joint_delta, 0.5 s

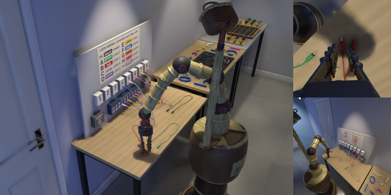R joints -50 16 42 96 12 29 -118, 321 390 37, -10 3 -99, 39 92 -1, 25. Torso joints 240. Base. Camera -832 1452 1453, 62 -57 -54, -67 -74 1

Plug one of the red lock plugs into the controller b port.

R500514510491508480491500
